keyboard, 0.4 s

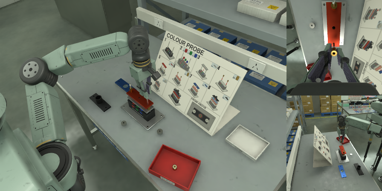R -61 644 642, 0 100 0, 75 0 66, 14. Base. Camera 820, -8 72 69, 99 11 0

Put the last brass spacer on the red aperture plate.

> f5 s1 x4
